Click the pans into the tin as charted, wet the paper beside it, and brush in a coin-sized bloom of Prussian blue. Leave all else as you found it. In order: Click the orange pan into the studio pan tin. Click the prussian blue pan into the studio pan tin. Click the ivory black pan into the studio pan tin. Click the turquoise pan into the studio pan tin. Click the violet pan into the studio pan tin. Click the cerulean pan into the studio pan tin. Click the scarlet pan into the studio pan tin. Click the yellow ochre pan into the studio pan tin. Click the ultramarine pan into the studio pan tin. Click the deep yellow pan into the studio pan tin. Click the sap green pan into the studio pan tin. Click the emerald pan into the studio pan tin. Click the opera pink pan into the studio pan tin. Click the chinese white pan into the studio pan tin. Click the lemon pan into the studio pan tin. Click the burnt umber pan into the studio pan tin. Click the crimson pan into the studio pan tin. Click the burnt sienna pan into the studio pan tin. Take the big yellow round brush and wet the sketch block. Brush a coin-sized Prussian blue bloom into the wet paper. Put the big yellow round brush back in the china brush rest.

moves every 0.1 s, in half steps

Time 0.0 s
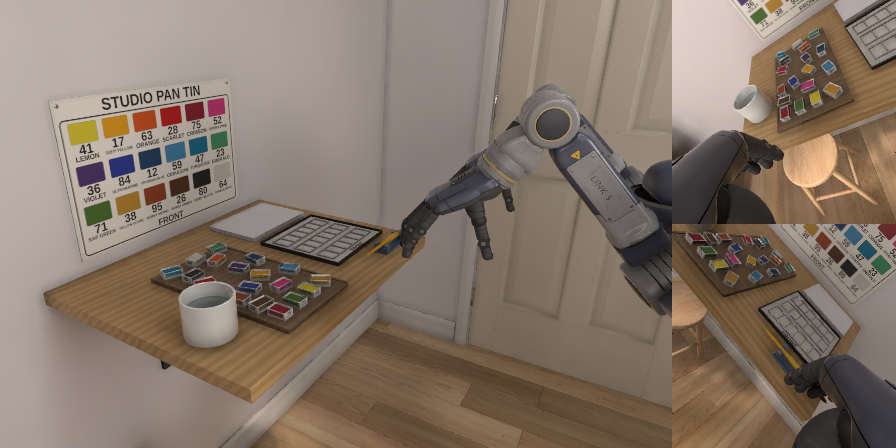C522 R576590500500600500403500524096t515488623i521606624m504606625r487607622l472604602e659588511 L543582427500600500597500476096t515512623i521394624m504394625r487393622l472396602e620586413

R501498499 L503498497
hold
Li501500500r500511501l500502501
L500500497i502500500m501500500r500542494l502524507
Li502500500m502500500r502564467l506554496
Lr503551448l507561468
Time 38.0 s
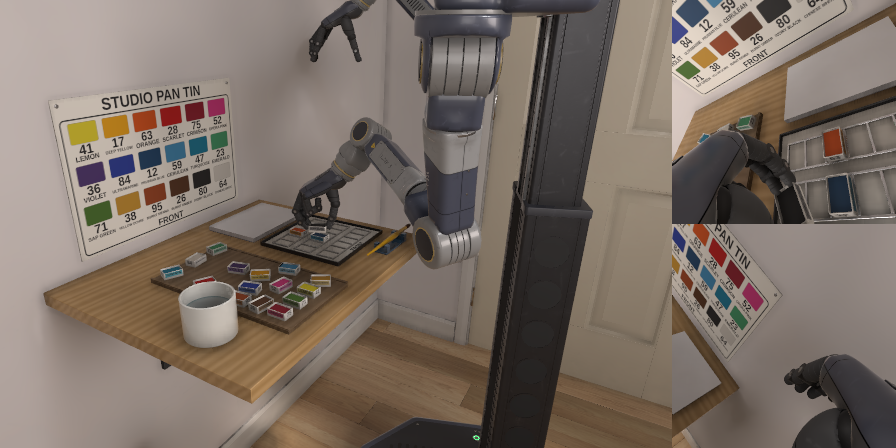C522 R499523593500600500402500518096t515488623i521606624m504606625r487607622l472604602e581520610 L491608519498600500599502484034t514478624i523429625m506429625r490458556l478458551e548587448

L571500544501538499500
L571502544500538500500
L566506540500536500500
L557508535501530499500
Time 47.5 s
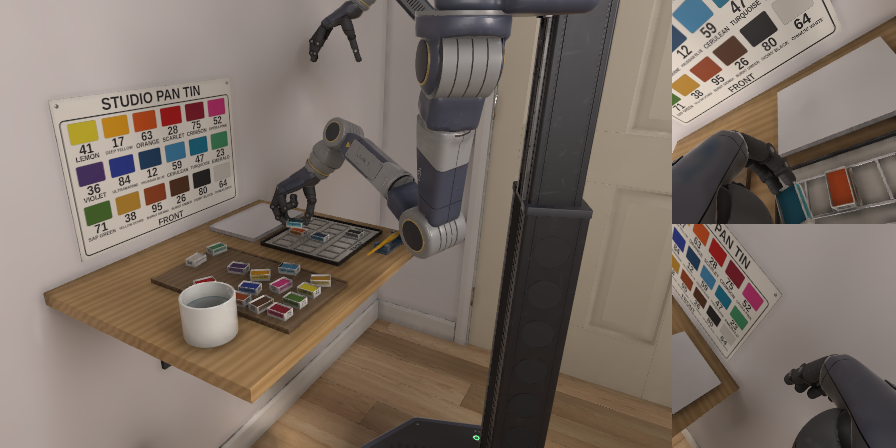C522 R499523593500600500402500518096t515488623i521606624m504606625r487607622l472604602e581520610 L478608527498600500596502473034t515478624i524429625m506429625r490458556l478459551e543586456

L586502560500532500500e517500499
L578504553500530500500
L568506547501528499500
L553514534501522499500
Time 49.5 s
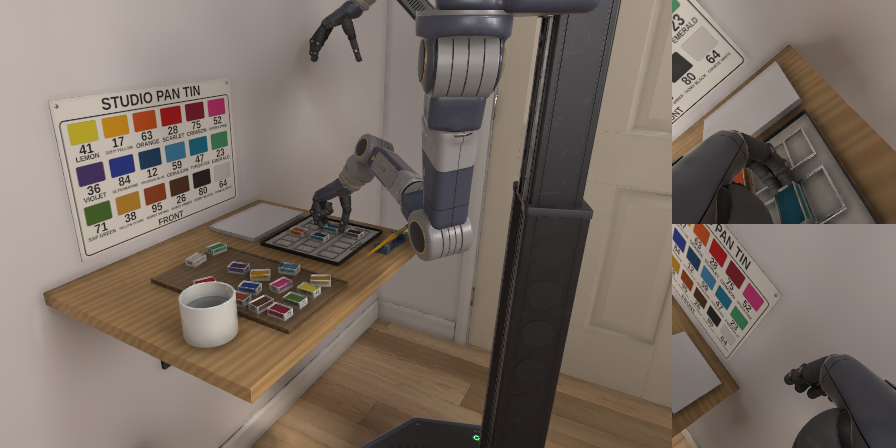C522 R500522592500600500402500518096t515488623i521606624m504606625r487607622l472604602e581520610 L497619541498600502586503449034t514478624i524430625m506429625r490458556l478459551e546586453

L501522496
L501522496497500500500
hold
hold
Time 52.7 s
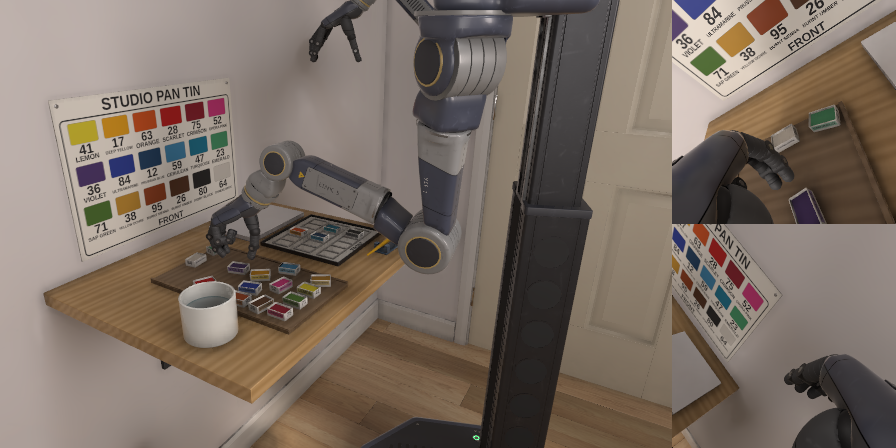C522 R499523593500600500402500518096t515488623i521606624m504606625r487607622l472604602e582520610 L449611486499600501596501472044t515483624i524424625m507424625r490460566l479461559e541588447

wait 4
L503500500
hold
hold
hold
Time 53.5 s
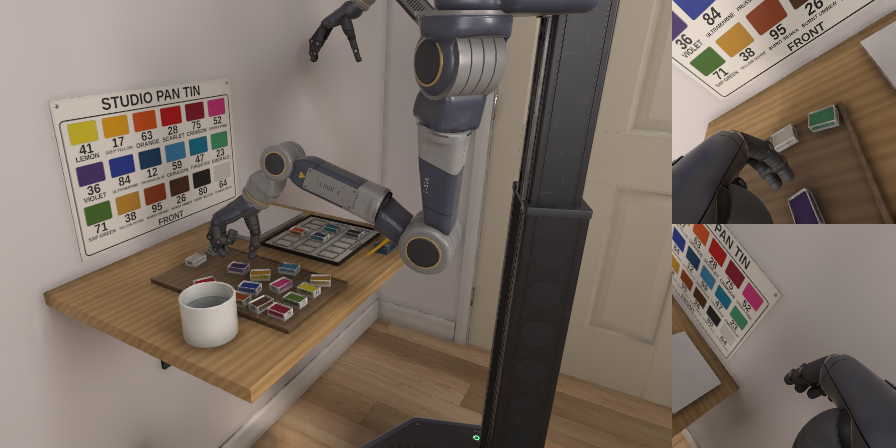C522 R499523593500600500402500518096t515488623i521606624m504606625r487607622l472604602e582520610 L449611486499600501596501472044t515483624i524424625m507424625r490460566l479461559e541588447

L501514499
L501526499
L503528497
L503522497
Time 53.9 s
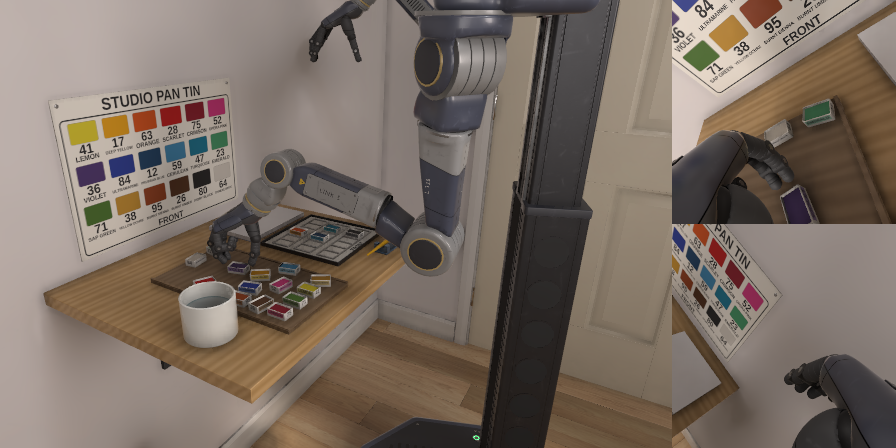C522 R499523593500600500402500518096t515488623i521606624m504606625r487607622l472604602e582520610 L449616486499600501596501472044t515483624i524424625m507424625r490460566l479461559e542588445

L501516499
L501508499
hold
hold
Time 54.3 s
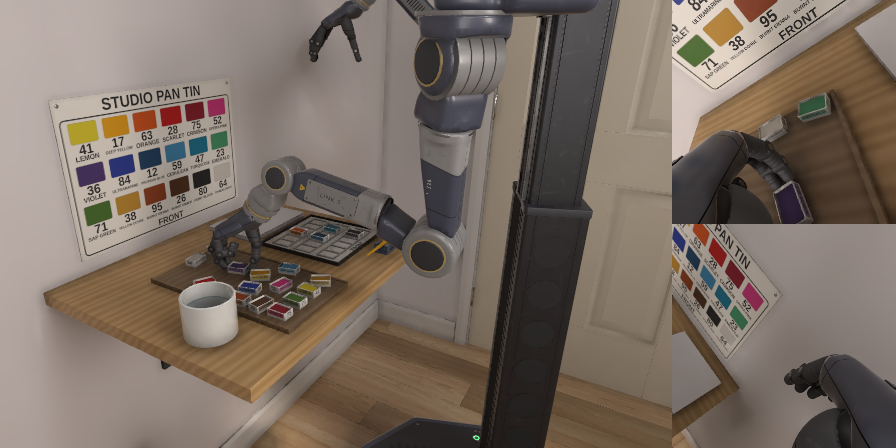C522 R499523593500600500402500518096t515488623i521606624m504606625r487607622l472604602e582520610 L449618486499600501596501472044t515483624i524424625m507424625r490460566l479461559e542588444

hold
Lt500495500i500505500m500505500
hold
Lt500495500i500505500
Lt500501500i501500500m499500500
Lt501490498i500504499m499504499r500500499l500500499
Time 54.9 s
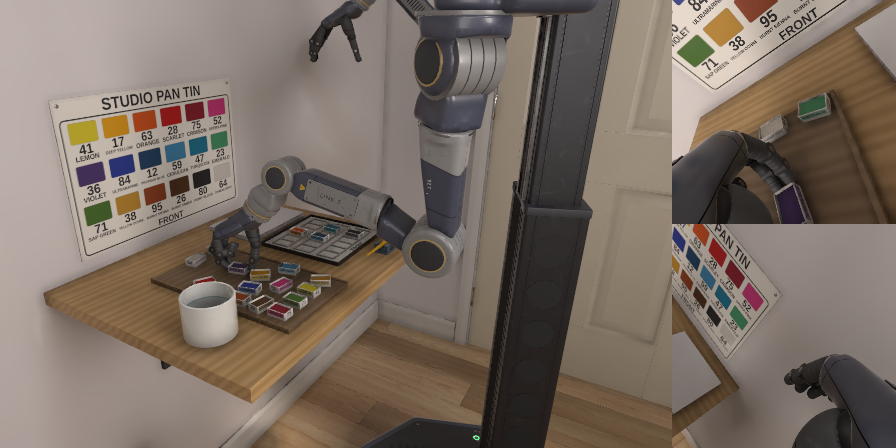C522 R499523593500600500402500518096t515488623i521606624m504606625r487607622l472604602e582520610 L449618486499600501596501472038t515481625i524428625m506427625r490460566l479461559e542588444

Lt502479495i499510498m499509497r500500497l500500498
Lt502471492i498514497m500513496l500500497
Lr500500497
L501494499t502472492i498515497m500514496r500500497l501499497
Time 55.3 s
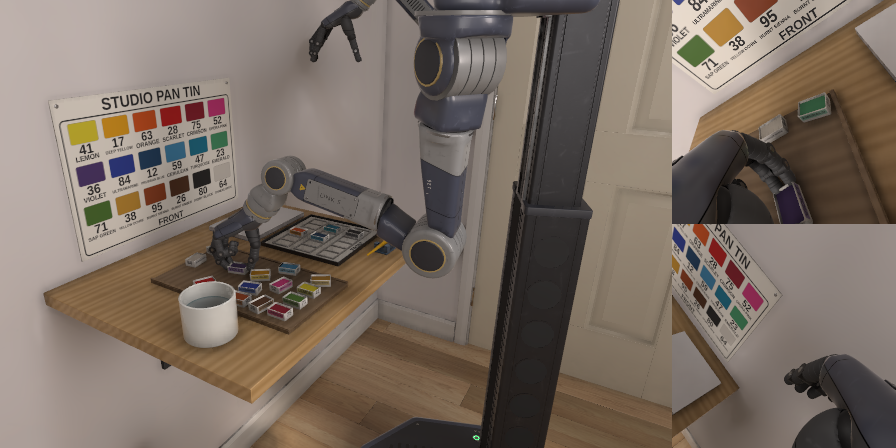C522 R499523593500600500402500518096t515488623i521606624m504606625r487607622l472604602e582520610 L449618486499600501596501472034t515478624i524429625m506428625r490460563l479461556e542588444

L501484499r500500497
L504472501500502500500i498515496r500500497l501499498
L515462508r500500497l500500498
L528462520500506500500
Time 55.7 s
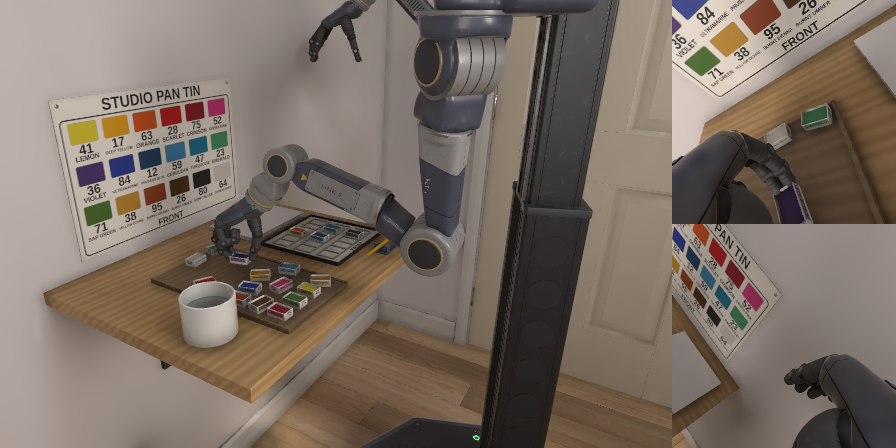C522 R499523593500600500402500518096t515488623i521606624m504606625r487607622l472604602e582520610 L451612487499600501596502471034t515478624i523429625m506429625r490460559l479460553e542588446

L542472534501510501500i499514496r500499497l500500498
L558484549500512500500
L572492558500516500500
L579496565500518500500r499499499l500499499
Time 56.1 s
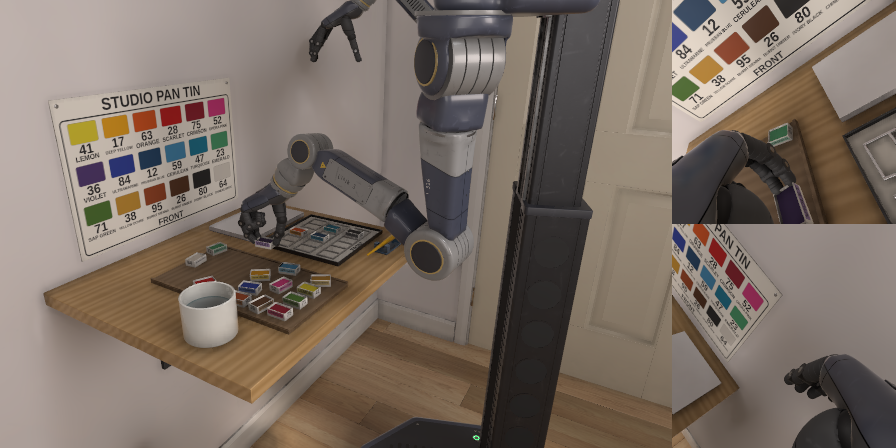C522 R499523593500600500402500518096t515488623i521606624m504606625r487607622l472604602e582520610 L464609499498600501592502461034t515478624i524429625m506429625r490459557l479460552e544589442

L581500566500518500500
L573504562500516500500
L563508553500514500500t503471491r500498499l500499500
L549514538501510499500
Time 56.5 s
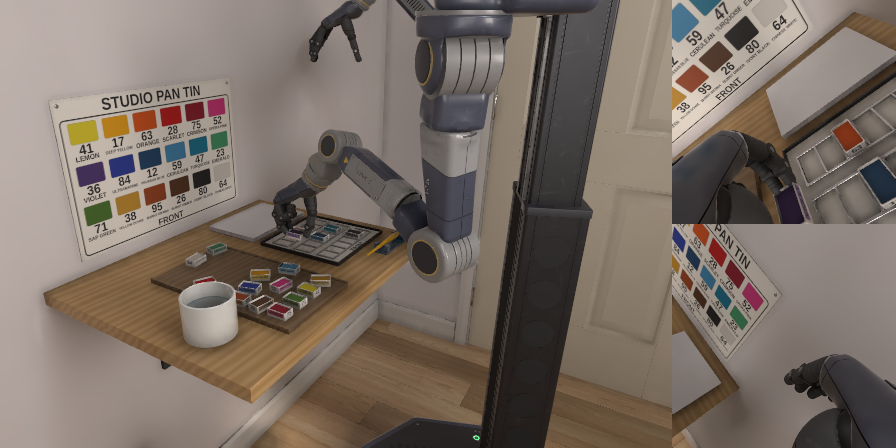C522 R499523593500600500402500518096t515488623i521606624m504606625r487607622l472604602e581520610 L479610512498600501587502451034t515478624i524429625m506429625r490457556l478458551e545589439

L534522525501508499500
L518520513
L507508504
hold
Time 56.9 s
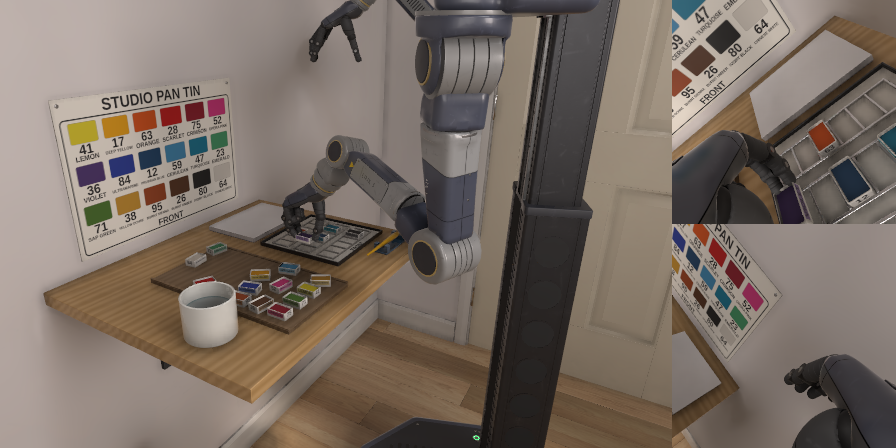C522 R499523593500600500402500518096t515488623i521606624m504606625r487607622l472604602e581520610 L482613515498600501586502449034t515478624i524429625m506429625r490457556l478458551e545589438

hold
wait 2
L501510499
L501520499500498500500
L501520499
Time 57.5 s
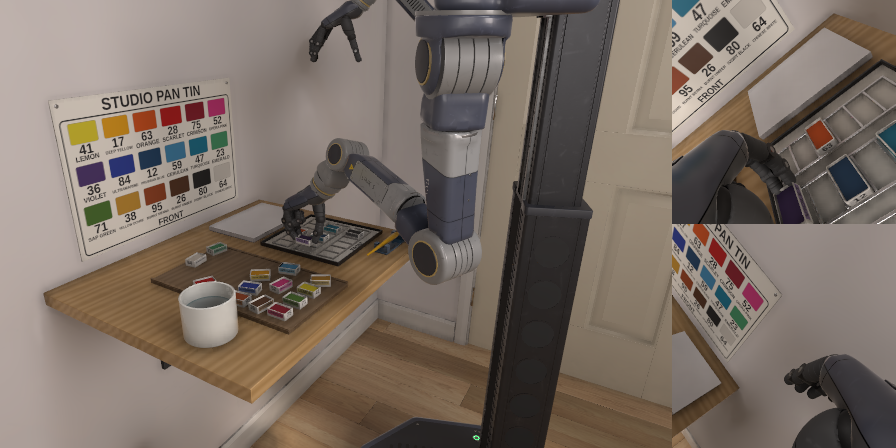C522 R499523593500600500402500518096t515488623i521606624m504606625r487607622l472604602e581520610 L482615515498600501586502449034t515478624i524429625m506429625r490457556l478458551e545589437

L501514499
L501512499
L501512499
L503512497
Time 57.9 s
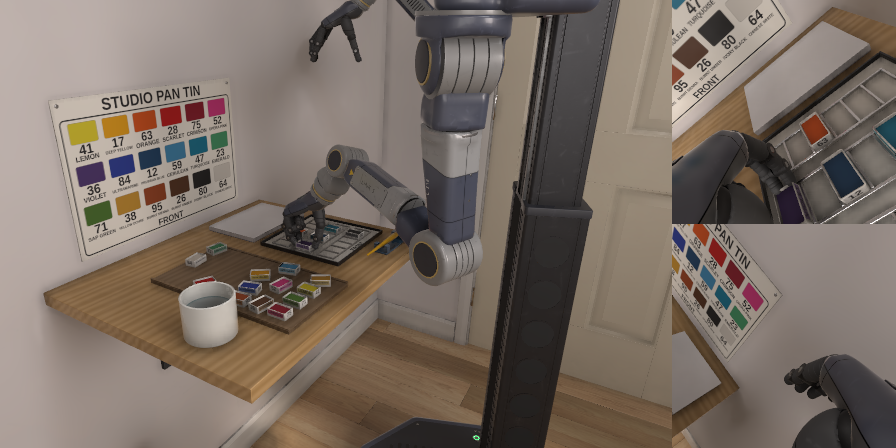C522 R499523593500600500402500518096t515488623i521606624m504606625r487607622l472604602e581520610 L482618515498600501586502449034t515478624i524429625m506429625r490457556l478458551e545589436

L503514497
L503520497
L501524496
hold
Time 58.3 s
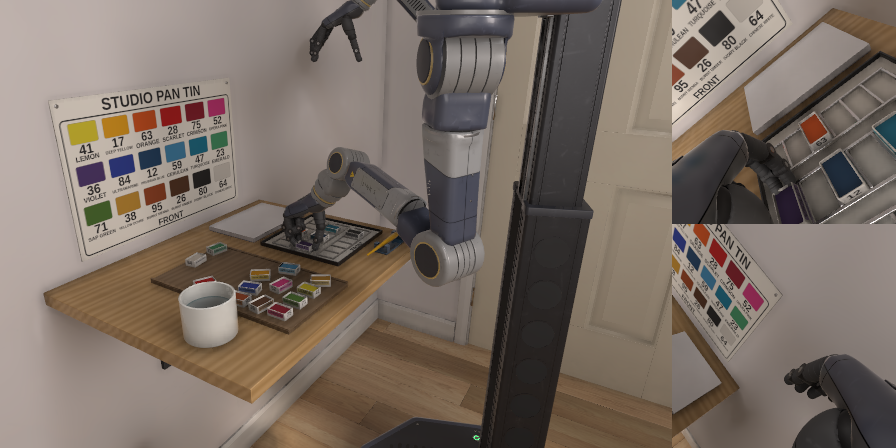C522 R500522593500600500402500518096t515488623i521606624m504606625r487607622l472604602e581520610 L482619515497600502586503449034t514479624i524430625m506429624r490457556l478458551e545589436

hold
L503512497t502478494i499510498m500509497
L504502496t501492499i500503500m500503500
L503500497t500501500i500499500m500499500
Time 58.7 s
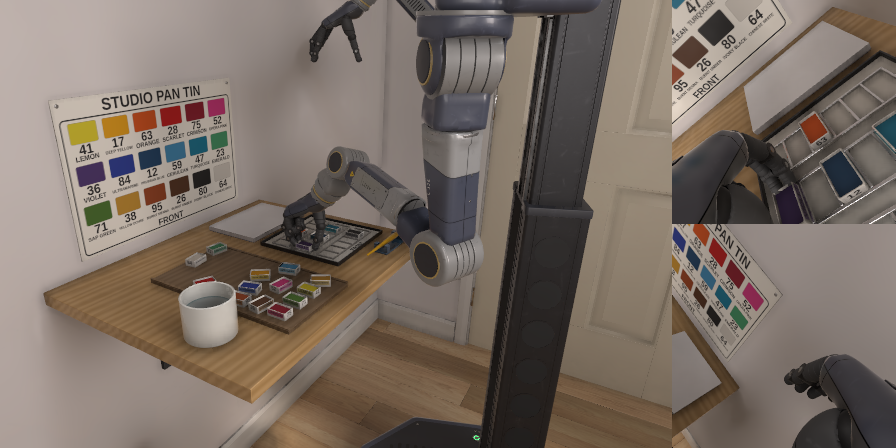C522 R499523593500600500402500518096t515488623i521606624m504606625r487607622l472604602e581520610 L482619515498600501586502449035t515478624i524429625m507428625r490457556l478458551e545589436

L503498497t500503500i500499500m500499500
L503496497t500503500i500497500m500497500
L503490497t500503500i500497500m500497500
L503480497
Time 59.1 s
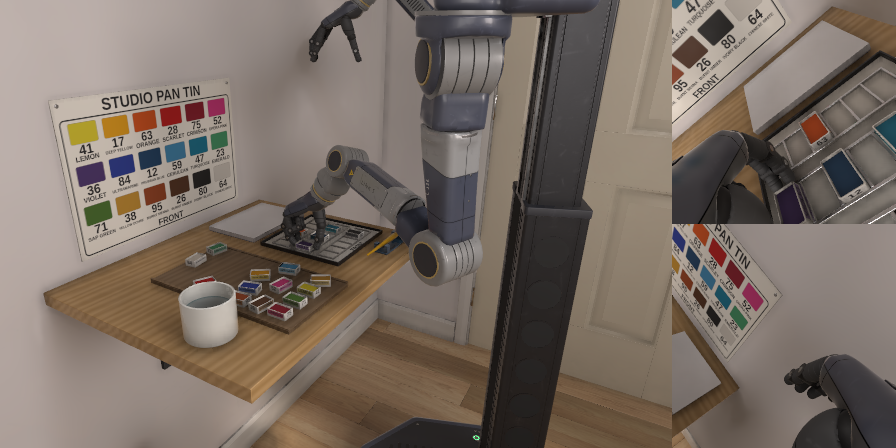C522 R499523593500600500402500518096t515488623i521606624m504606625r487607622l472604602e581520610 L482618515498600501586502449041t514482624i524426625m507426625r490457556l478458551e545589436

L501470496t500502500r500501502l500501501
L499464489500498500500t500501500i500499500r500502504l501502503
L497464476500494500500r500504505l501502506
L490472457500490500500t501499500m500499500r500501506l500500504
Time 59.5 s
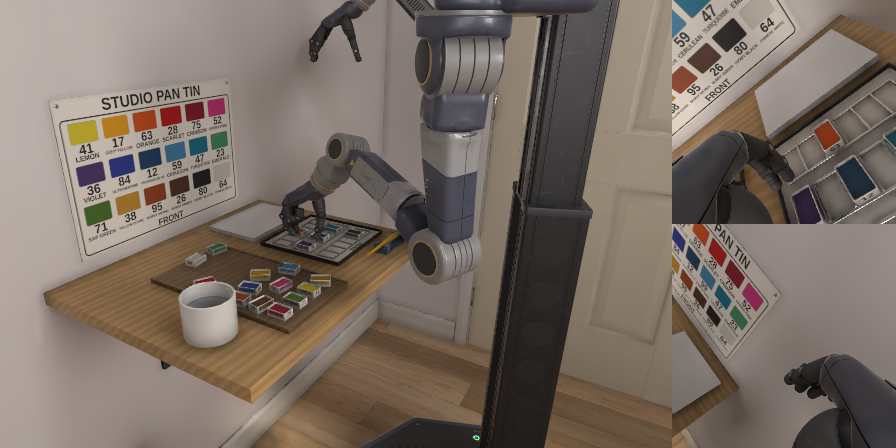C522 R499523593500600500402500518096t515488623i521606624m504606625r487607622l472604602e581520610 L482611513498600501587502451044t514484624i524424625m507424625r490459559l479460554e545589437

L486482437500488500500r500500504l500501503
L482490420500484500500r500499503l500500502
L483496410500482500500r500500502
L483502416500482500500r500500502l500500502
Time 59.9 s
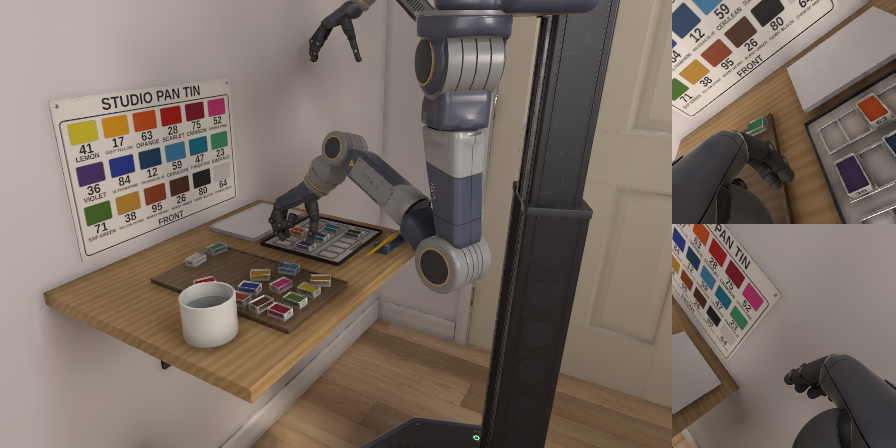C522 R499523593500600500402500518096t515488623i521606624m504606625r487607622l472604602e581520610 L478608497498600501592502461044t515483624i524424625m507423625r490459564l478460558e547589428

L486506431500484500500
L490512451500490500500r500500501e506494466
L494514468499494501500l501500501e501496472
L498508485e499498486
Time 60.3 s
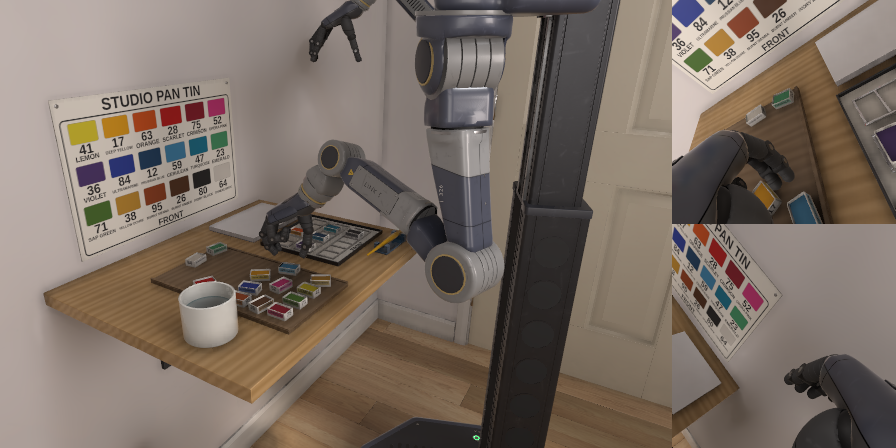C522 R499523593500600500402500518096t515488623i521606624m504606625r487607622l472604602e581520610 L476611486498600501595502469044t515483624i524424625m507423625r490459566l478461559e549588420

hold
hold
hold
L501514499
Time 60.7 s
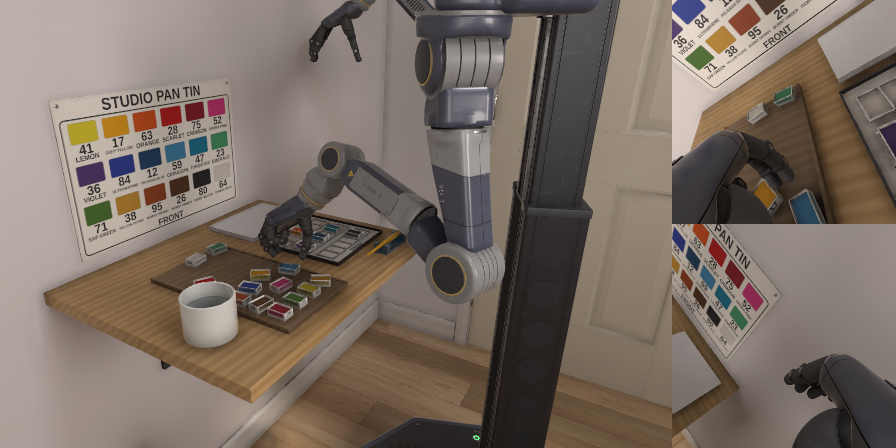C522 R499523593500600500402500518096t515488623i521606624m504606625r487607622l472604602e581520610 L475611485498600501595502470044t515483624i524424625m507423625r490459566l479461560e549587420

L501528499
L503530497
L501524499501498499500
L501516499
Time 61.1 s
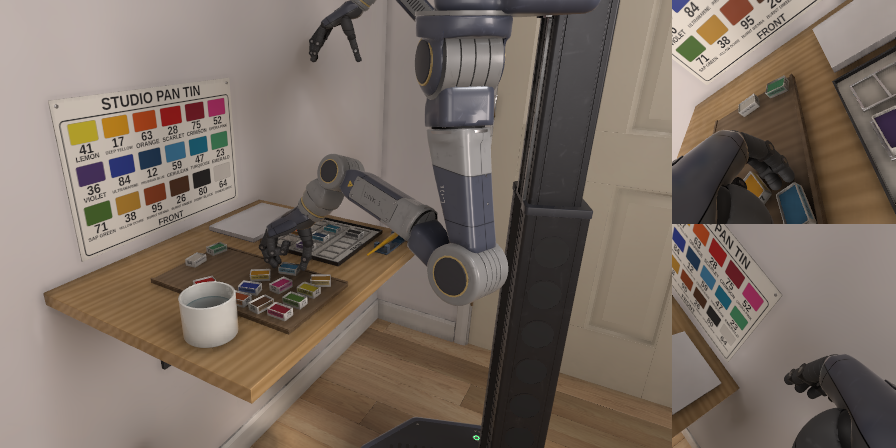C522 R499523593500600500402500518096t515488623i521606624m504606625r487607622l472604602e581520610 L476617485499600501596502470044t515483624i524424625m507423625r490459566l479461560e549587418

L501508499500500500500
hold
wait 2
Lt500495500i500505500m500505500
hold
